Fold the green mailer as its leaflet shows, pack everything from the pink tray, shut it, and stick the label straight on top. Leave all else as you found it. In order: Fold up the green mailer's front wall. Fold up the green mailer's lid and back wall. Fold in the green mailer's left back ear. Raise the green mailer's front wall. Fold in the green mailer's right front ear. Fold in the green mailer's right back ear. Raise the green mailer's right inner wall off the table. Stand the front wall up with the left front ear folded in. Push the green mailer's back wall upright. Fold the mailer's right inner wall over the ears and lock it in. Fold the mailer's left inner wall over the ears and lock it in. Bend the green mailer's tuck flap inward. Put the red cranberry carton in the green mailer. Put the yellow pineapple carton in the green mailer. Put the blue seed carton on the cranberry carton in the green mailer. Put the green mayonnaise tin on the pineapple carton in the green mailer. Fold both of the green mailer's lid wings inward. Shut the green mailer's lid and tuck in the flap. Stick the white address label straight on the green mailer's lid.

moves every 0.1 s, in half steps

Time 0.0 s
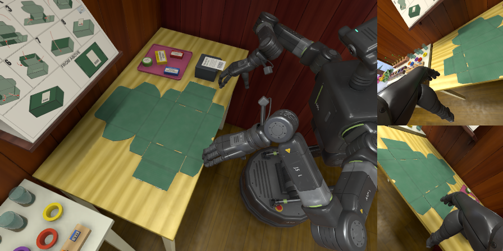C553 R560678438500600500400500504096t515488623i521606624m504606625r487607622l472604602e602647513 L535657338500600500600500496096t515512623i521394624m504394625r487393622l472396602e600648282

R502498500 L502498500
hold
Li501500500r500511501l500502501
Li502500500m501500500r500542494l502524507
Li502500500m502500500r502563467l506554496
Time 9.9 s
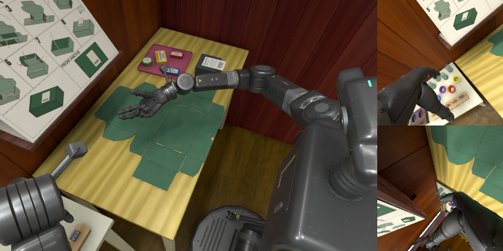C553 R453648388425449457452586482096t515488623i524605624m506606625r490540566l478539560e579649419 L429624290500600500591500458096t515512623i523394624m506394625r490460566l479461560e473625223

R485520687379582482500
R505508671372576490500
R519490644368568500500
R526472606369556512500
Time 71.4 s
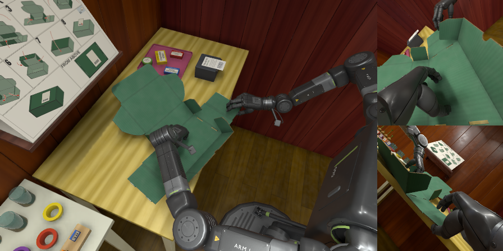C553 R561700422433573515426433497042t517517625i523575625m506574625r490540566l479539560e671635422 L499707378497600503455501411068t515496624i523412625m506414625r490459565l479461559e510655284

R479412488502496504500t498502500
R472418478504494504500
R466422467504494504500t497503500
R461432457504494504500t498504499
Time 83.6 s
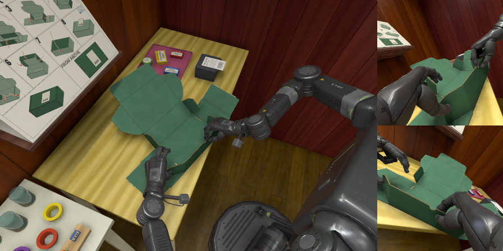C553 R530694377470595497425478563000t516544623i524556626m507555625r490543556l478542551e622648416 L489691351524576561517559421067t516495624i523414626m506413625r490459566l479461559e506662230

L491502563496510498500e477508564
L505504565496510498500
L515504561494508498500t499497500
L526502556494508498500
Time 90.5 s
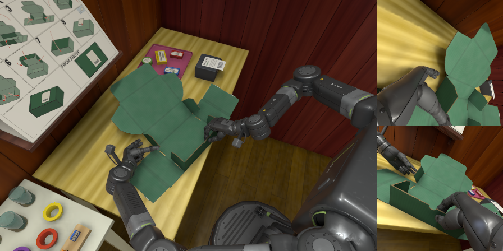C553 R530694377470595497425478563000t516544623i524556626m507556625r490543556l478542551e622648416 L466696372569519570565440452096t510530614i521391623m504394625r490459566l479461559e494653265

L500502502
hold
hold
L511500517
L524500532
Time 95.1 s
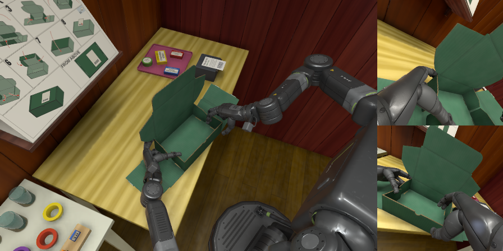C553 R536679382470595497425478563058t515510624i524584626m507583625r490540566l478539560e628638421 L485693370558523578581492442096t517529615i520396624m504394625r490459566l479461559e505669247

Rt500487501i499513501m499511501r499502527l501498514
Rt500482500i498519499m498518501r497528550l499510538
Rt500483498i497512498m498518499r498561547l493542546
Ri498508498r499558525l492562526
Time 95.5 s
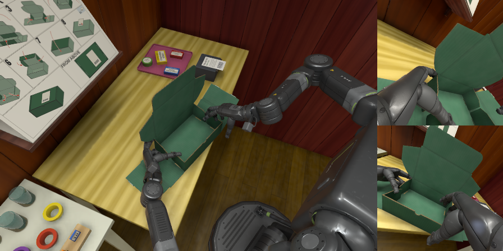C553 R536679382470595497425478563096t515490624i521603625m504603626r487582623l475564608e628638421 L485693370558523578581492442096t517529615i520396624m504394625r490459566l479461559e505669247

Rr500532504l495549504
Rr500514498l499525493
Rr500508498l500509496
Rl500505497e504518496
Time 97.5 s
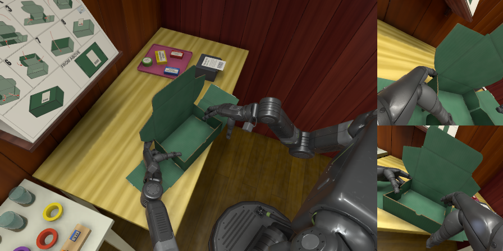C553 R536679382470595497425478563096t515487623i521606624m504606625r488607622l473601604e625694371 L485693370558523578581492442096t517529615i520396624m504394625r490459566l479461559e505669247

Re494508475
hold
hold
hold
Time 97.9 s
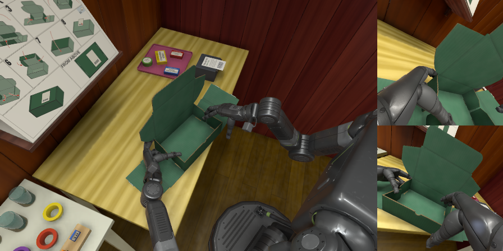C553 R536679382470595497425478563096t515487623i521606624m504606625r488607622l473601604e624694368 L485693370558523578581492442096t517529615i520396624m504394625r490459566l479461559e505669247

R534490533505490510500t500504501i500496501m500495500r500496500l500495503e562496549
R569480564510478521500t500510501i500490501m500489500r500490500l500490504e620494576
R590474583512472527500t500513501i500488501m500487500r500489500l500490504 L508512501502502504500
R588474581512470527500t500513500i500488500m500487500r500489500l500492503 Lt489499499i503497499
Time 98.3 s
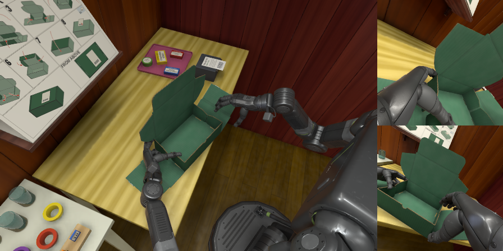C553 R548675395457590498421463549079t515499624i521594626m504594625r488596622l473591608e643693379 L485693370559523578581492441096t516529615i520396624m504394625r490459566l479461559e505669247

R584474579512470527500t500513500i500489500m500488500r500489500l500494501 Lt491498500i504497499
R580480579512472527500t500504500i500499500m500499500l500498501 L504514500t492499500i504500500
R576494584512472527500t501514500i500494500m500496500r500493500l500498500e635446515 Lt491499500i502504502
R571508590512472527500t500503500i500496500m500496500r500498500e598460498 Lt490498500i500505502
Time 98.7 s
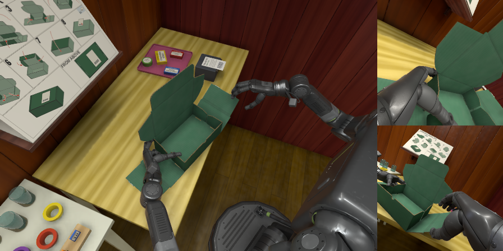C553 R564672411442581496421445528058t515513624i521585626m504586625r488585622l473586610e673684385 L485694370559523578581493441096t520529615i524394624m504394625r490459566l479461559e505669247

R567518594512472527500i500496500r500497500e561476489 Lt488498500i497505502
R561524593512474525500i500499500m500498500e523494490
R544532584512474525500e480514494
R524544574512472527500
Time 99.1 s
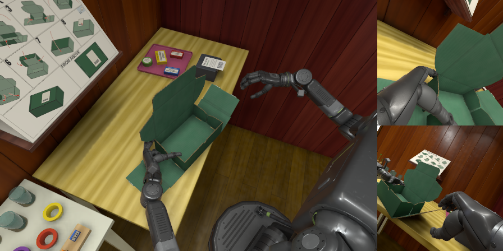C553 R575678430429570490429430509057t515511624i521583626m504583625r488583622l473586609e679682384 L485694370559523578581493441096t520529615i522395625m504394625r490459566l479461559e505669247

R492556554512472527500
R463568535512474525500
R446578524512476521500
R446576522512478521500
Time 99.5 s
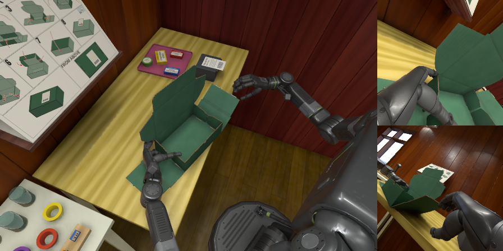C553 R567691437420557481443418491057t515510624i521583626m504583625r488583622l473586609e661688386 L485694370559523578581493441096t520530615i521395625m504394625r490459566l479461559e505669247

R465548513509484513500
R486520505504494504500
hold
hold
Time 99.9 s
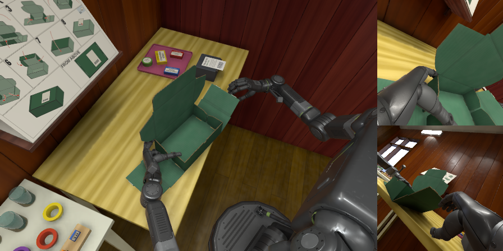C553 R564696438419554478448416486057t515510624i521583626m504583625r488583622l473586609e652687389 L485694370558523578581493441096t520530615i521396625m504394625r490459566l479461559e505669247

R485484483500494502500
R467468465500484504500
R451456460500476504500
R447452464500474502500
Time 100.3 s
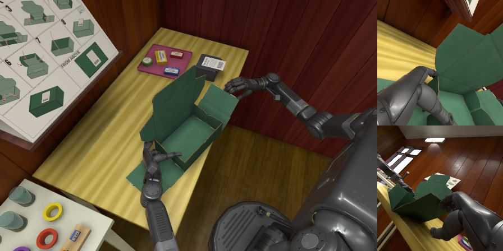C553 R557689432421552469452415480057t515510624i521583626m504583625r488583622l473586609e648686390 L485694370559523578581493441096t520530615i521396625m504394625r490459566l479461559e505669247

R440454467500470502500
R439458465500468502500
R437464465502468500500
R435470463504468496500
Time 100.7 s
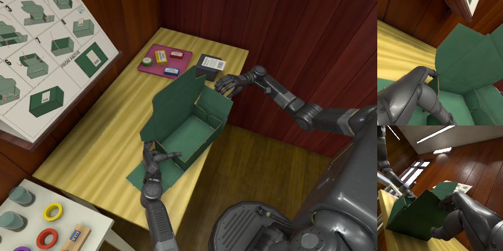C553 R544681424429552452458415469057t515510624i521583626m504583625r488583622l473586609e635681397 L485694370559523578581493441096t520530615i521396625m504394625r490459566l479461559e505669247

R437480459506468494500
R439490457511470491500i501500500
R447502458519476487500i501501500
R453508460525480484500
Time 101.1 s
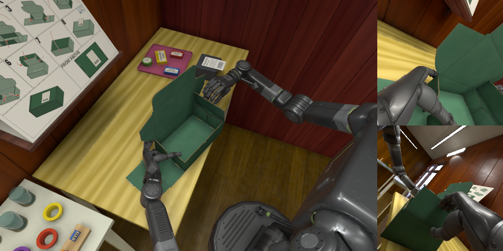C553 R533680415444562445459422453057t515510624i521583626m504583625r488583622l473586609e621672401 L485694370559523578581493441096t520530615i521396625m504394625r490459566l479461559e505669247

R465516465529488482500e479478510
R472522470534494481500
R480526476536500481500
R485526481536502481500
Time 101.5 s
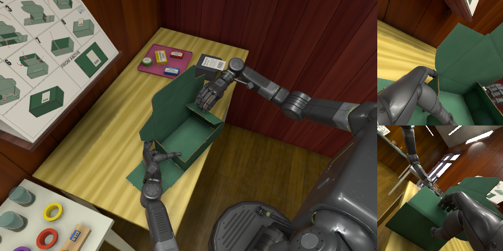C553 R528686410456580460452441435058t515510624i522586625m504583625r488583622l473586609e618669402 L485694370559523578581493441096t520530615i521396625m504394625r490459566l479461559e505669247

R491526485538504481500i499497499
R495526488536506479500
R497526490536506479500i499496500
R497528490536506481500
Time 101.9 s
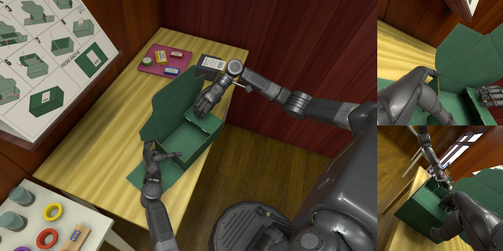C553 R527692408467593483443467425057t515510624i521583625m504583625r488583622l473586609e620669403 L485694370559523578581493441096t520530615i521395625m504394625r490459566l479461559e505669247

R497534492533506483500
R498540494531506482500i500498500 Lt490500499i500492497
R502542496525506486500 Lt489499500
R502538498519504491500i501501500 Lt488498500i499493497
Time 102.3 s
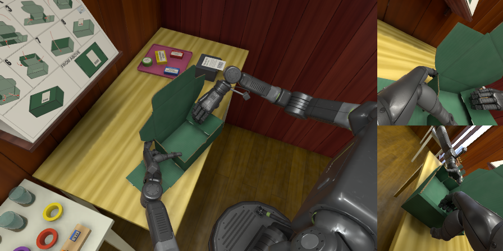C553 R527698408476597502438487423056t515510624i520580625m504583625r488583622l473586609e621670403 L485694370559523578581493441096t521530615i522390623m504394625r490459566l479461559e505669247

R504524500510502495500i501502501 Lt486498500i500499499
R502508500 Lt484498499i500502501
R502500500i501501501 Lt482497499i500503501
Lt481497499i500502501
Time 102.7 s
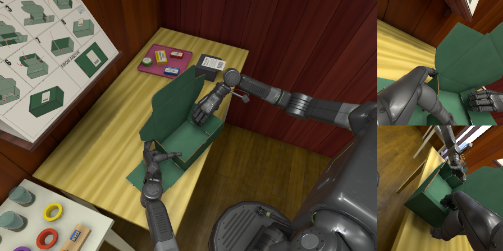C553 R527701408478597507437492423057t515510624i521582626m504583625r488583622l473586609e621670403 L485694370559523578580493441096t520530615i521390622m504394625r490459566l479461559e505669247

Lt481497499
Lt481497498
Lt481497499i500501501
Lt482497499i500503501
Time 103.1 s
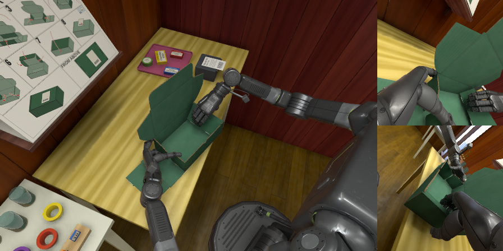C553 R527701408478597507437492423057t515510624i521583626m504583625r488583622l473586609e621670403 L485694370559523578581492441096t517531614i521390623m504394625r490459566l479461559e505669247

Rt500501500i500501499m500499500r500499500l500499500 Lt485498499i501504502
Rt502517500m499493501r499490500l498490501 Lt487498499i501503501
Rt501517501i500495500m499492501r497489500l498488502 Lt489498500i501501500
Rt501516501i501494502m499492501r498489499l499488501 Lt491499500i500498499
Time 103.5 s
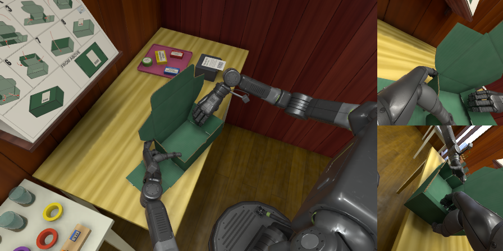C553 R527701408479597507437492423041t516524625i521581625m503578626r486574622l471575611e621670403 L485694370559523577581492441096t519531614i522394624m504394625r490459566l479461559e505669247

Rt502517499m499491500r500490499l500488500 Lt492499500i499499500
Rt502521497m499490499r501489498l501488499
Rt502525494i500498500m500488497r501489497l501489499
Rt502525494m501488496r501488496l502492499
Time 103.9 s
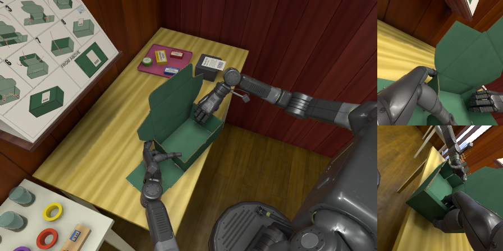C553 R528702409479598507437492423025t517532626i522577627m502567625r486564620l471561610e622670403 L484694370558523578581493441096t521532613i521391623m504394625r490459566l479461559e505669247

Rt501525493m502488495r501488496l502493498 Lt490497501i500501500
Rm502489496r502490496l503491497 Lt489494503
Rt499517494m502491497l502491497 L510508503t488493504i500503501
Lt487492504i500505502
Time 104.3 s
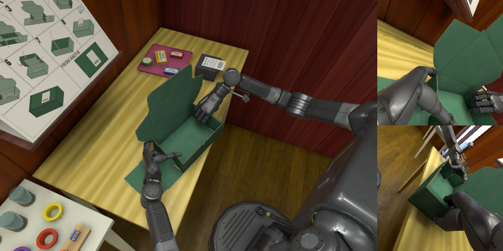C553 R528702409480598507437493423015t517537625i522577627m505557622r487557618l472556609e622670403 L485694369558523578581493442096t522528616i521390622m504394625r490459566l479461559e506669247

Rt495499498m499494500l500501500 Lt485493502
Rt494497498m499494500l501503501 Lt483498499i501505502
R500492502496500506500t498502499i499489498m499507503r500508504l500500501
R509488513489498509500t499501500i499489499l499500500
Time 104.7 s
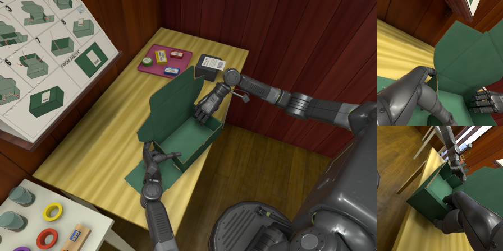C553 R527701408478597505437490423017t515533625i521570626m504559624r488559620l473557610e621670403 L484694369558523578581492442096t520529615i521392623m504394625r490459566l479461559e505669247

R513488515489498509500i499491499
R509492511i500494500l500499499 Lt488501498i499500500
Ri500494500 Li499502501
Ri500495500 Lt488500499i499504501
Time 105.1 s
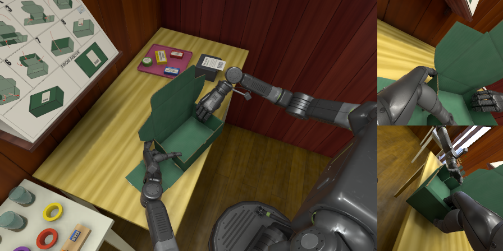C553 R529700410475597501439485422015t515533625i521563626m504563625r488564621l473559610e623671403 L485694370559523578581492441096t520530615i521393624m504394625r490459566l479461559e505669247

Rt500507498i500497499m500498499l500500499
Rt501519494i499492497m500495499r500498500 Lt486498500i500503501
Rt503529488i499487495m500493497r500497499l500499500 Lt485497500i500506502
R500496500498500504500t503529487i499486494m501493497r500496499l500497499 Lt483497500i500506502
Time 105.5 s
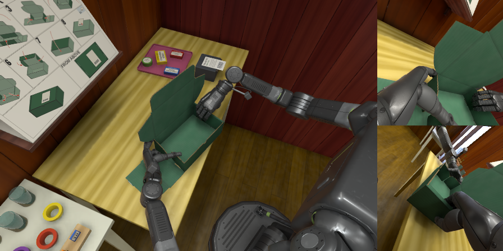C553 R529700410475597501438485423005t515539623i521559624m504559624r488562621l473561609e623670403 L485694370559523578581493441096t520530615i521396624m504394625r490459566l479461559e505669247

R500494498493498508500i500487495m501494497r500497499l500496499
R500492498491498507500t503525488l500495499 Lt483498499i501494498
R500492498 Lt481499497i501492497
Lt478499497i502491497
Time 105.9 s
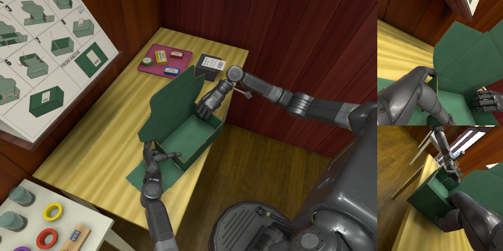C553 R529699410472596497440480422004t515540623i522558624m505559624r488560621l473561610e623671403 L485694370559523578581492441096t517531614i522391623m504394625r490459566l479461559e505669247

Rr500498500l500494499 Lt477497497i501496498
Lt478495498i500501500
Lt478495499i499502501
Rr500497499 Lt479495498i499500500
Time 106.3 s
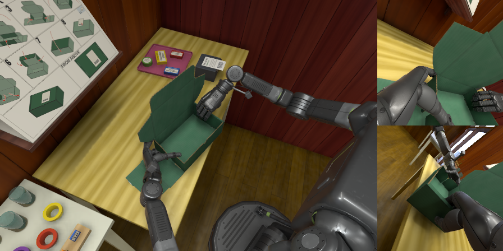C553 R529699410472596498440480422004t515540623i522558624m505559624r487560621l473561610e623671403 L485693370559523577581492441096t515530614i522392623m504394625r490459566l479461559e505668247

R500500496504502504500t503521491i499491497m500495499 Lt491501498i499498499
R500504494517502509500t502517494i499493498m500497499
R500508494527500512500t502514495i499494498r501498500 Li500499500
R503510492531498516500t501512496i499495499m500498499r501499500l501496499 Li500502501
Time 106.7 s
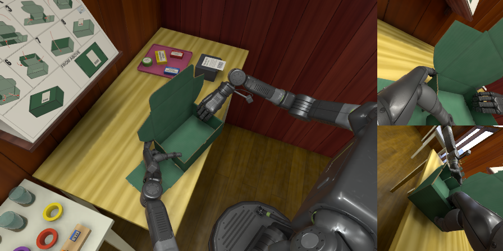C553 R529701410466594510441487420005t516539624i521558625m504559624r488559621l472559610e626673402 L485694370559523577581492441096t518532613i521389622m504394625r490459566l479461559e505669247

R505512492532498521500t501511496i500496499 Li500502501
R507514492530496524500t500511496i500497499m500499499 Lt490500499i501502501
R509514493522496522500t500510497l501499499 L506506500500500500500t491500500i501502501
R506512494513496511500t500509497 L504498502493502491500
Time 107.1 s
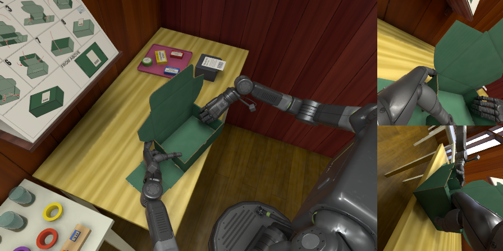C553 R529702410452584525445494417005t515539624i521559625m504559624r488559621l472558609e634677400 L485694370559524577581490441096t518530615i522391623m504394625r490459566l479461559e505669247

R504512498504496504500i500497499 L500490506487502485500
R502512500496494506500t502508497 L495484508483500481500i500501500
R504518500493494508500i500498499 L495482508485500483500
R504526498 L498488504491500489500i500498499
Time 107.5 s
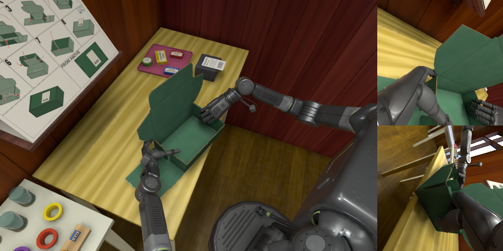C553 R529702410447582523448490415005t515539623i521559624m504559624r488559621l472558609e636678400 L484691371562524575578474443096t510526617i521394624m504394625r490459566l479461559e498658248

R502532498498498500500 L502496500i500498499
Li499498499
R502528498t502509497i500496499m500500501l501500500 Li499498499
Lt499506496
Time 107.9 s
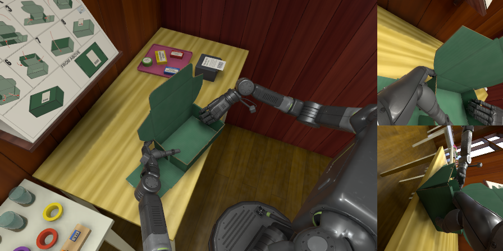C553 R529703410447582522448489415005t513539623i521559624m504559624r488559621l472559609e636678399 L484691370562524575578474443096t510526616i520394624m504394625r490459566l479461559e497657248

Li501498499
Rt503506499i500497500l501500500 Li502498499
Rt503504500i500498500r499500500 Li503498499
R500528498t503503500i500499500m500501500 Li503498499
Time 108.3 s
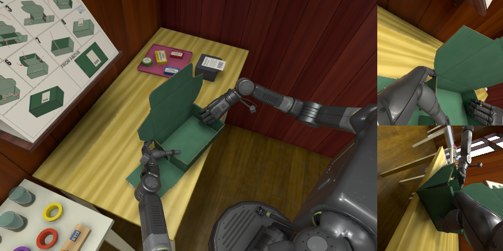C553 R529703410447582522448489415006t512539623i521560625m504560625r488559621l472559609e636679399 L484691370562524575578474443096t509531613i522395624m504394625r490459566l479461559e497657248

R500536498t503503500
R502544498t503503500 Li500498499
R502546500t503502500 Li498497499
R502548500i500500499 Li497497499
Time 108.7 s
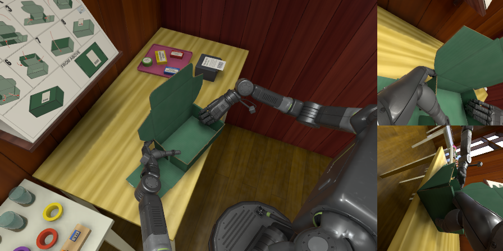C553 R529704409448583521448488416007t512537624i521559625m504560625r487559621l472559609e636679399 L484691370562524575578474443096t509531613i521394624m504394625r490459566l479461559e497657248

R502556500 Li497498499
R502564502i500501500 Li498498499
R498502504500500500500 Li500497499
R498502504500500500500 Li502498499
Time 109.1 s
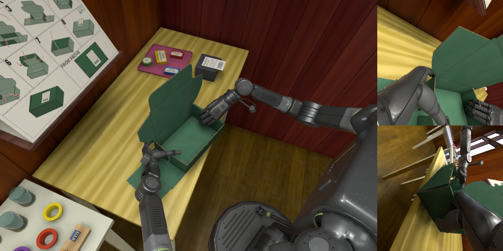C553 R529704409450585520447488416009t513537624i521560625m504560625r487559621l473559609e635678399 L485691370562524574578473443096t509531613i519390623m504394625r490459566l479461559e497657249

Li502500500
R502506500
hold
Rt502503499 L504498498
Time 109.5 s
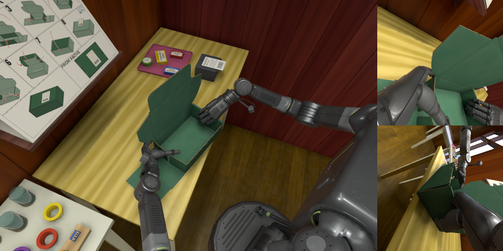C553 R528704410449583520447488416009t513537624i521561625m504560625r487559621l473560609e635678399 L484691371562524574578474443096t509531613i521394624m504394625r490459566l479461559e497657248

B500499501
L502500502 B500498502
R506506500500502500500 L502498504500502500500 B500496505
R508506501500504500500 L501498508500504500500 B499494507
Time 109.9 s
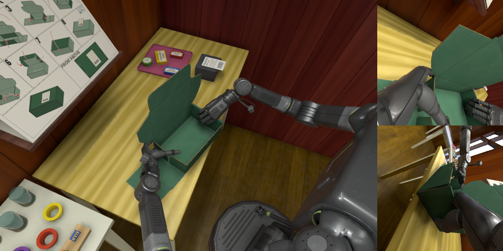C553 R528704409449584520447488416009t514537624i521561625m504560625r487559621l473560609e635679400 L484691371562524574578473443096t509531613i521394624m504394625r490459566l479461559e498658249

R508506501502504502500 L499498508500504500500 B499492510
R510504503502504502500 L499498510500504500500 B499491511
R510506503502506500500 L499498510500506500500 B500489514
R510506503500506500500 L499498512500506500500 B499488515
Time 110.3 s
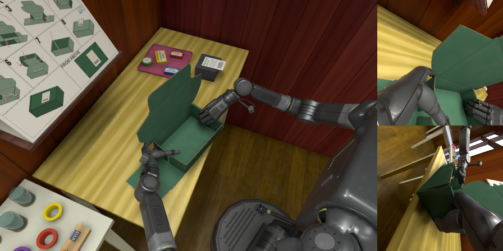C553 R528704409449583520447488416009t514536624i521561625m504560625r487559621l473559609e636679402 L484691371563523574578473443096t509531613i521394624m504394625r490459566l479461559e503659250

R510506501500506500500 L497496514500506502500 B499486517
R510506501500508500500 L499498514500508502500 B499485518
R512506501502508500500 L497498514500508500500 B499485519
R512506503502508502500 L497498516500508500500 B499484520
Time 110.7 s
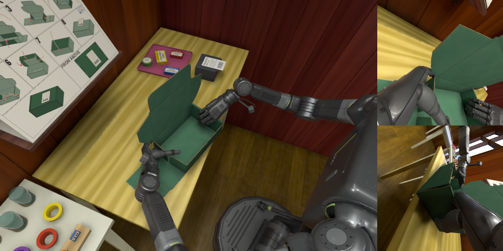C553 R528704409449583520447488416009t514536624i521561625m504560625r487559621l473559609e637680407 L484691371563523574578473443096t509531613i521394624m504394625r490459566l479461559e510660253

R510506503502508502500 L497498514500508500500 B499483521
R510506501500508500500 L499498514500508500500 B499483521
R510506503500510500500 L497498516500508500500 B499483521
R510506501502510500500 L495498516500508500500 B499483521
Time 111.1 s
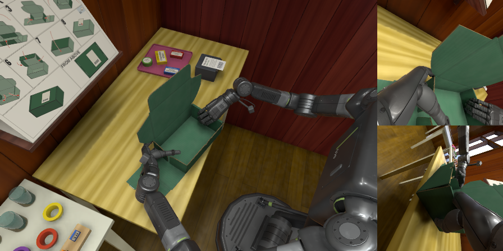C553 R528704409449583520447487416009t514536624i521560625m504560625r487559621l473560609e638681413 L484691370563523574578473443096t509531613i521394624m504394625r490459566l479461559e517661257

R510506501502508500500 L495498516500508500500 B499483521
R510506503500508500500 L497498516500508500500 B499484520
R510506503500508500500 L497498514500508500500 B499485519
R510506503502508500500 L497498512500508502500 B499486518
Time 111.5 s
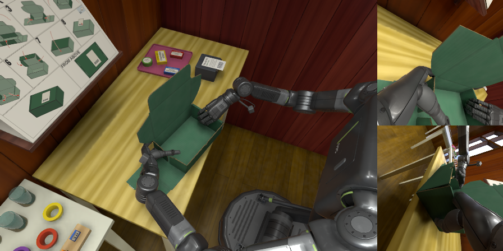C553 R528704409449583519447487416009t514536624i521560625m504560625r487559621l473560609e638682419 L484691371563523574578473443096t509531613i521393624m504394625r490459566l479461559e524662263

R510506501502508500500 L497498512500506502500 B499486517
R508506501502506500500 L497498510500506500500 B499487516
R508506501500506500500 L499498510 B499489514
L499498508500504500500 B500491512
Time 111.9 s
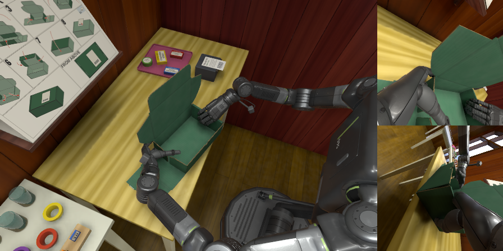C553 R528704409449584519447487416009t514536624i521560625m504560625r487559621l473560609e638682423 L484691371562523575578474443096t509531613i521393624m504394625r490459566l479461559e529661267

R506506500502504500500 L498500504 B500492509
L498498504500504500500 B500494507
R504506502502502500500 B499496505
L500496502
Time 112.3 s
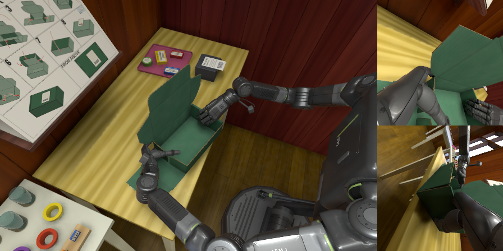C553 R528704409448583520448488416009t514536624i521560625m504560625r487559621l473560609e638683425 L484691370562523574578473443096t509531613i521393624m504394625r490459566l479461559e531661270

B500499501
R504506500
hold
hold
hold
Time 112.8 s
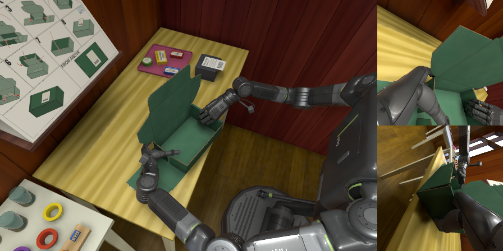C553 R528704409448583520448488416009t514536624i521560625m504560625r487559621l473560609e638683425 L484691370562523575578473443096t509531613i521393624m504394625r490459566l479461559e531661270

R500498496508504495500t502506499i500498500 L507498489500496500500
R498498494519508487500t503515495i500494498m500497499r501499500 L512498479500492502500
R496498494525510486500t504524490i499488496m500494498r501497499 L510498479
R496500496523510486500t504527487i499485494m500493497r501495498l500498500 L507498489i501498499
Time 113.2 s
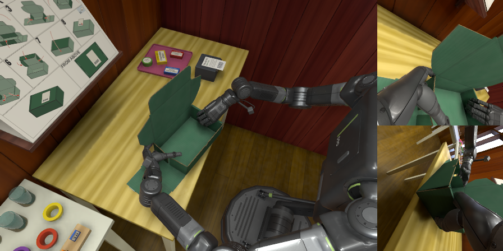C553 R528704408455584530444500417004t515540623i521560625m504560625r488559621l473559609e634682425 L485691368560524577580474446096t509531613i521392623m504394625r490459566l479461559e532661264

R498498498515502491500m500493497 L509498491500494500500i501497499
R502498502506492496500r500497499 L519498483500488500500i501495497
R504498504502480500500l500499500 L536498471500478500500
R504498504500472500500 L551498462500472500500i500495497
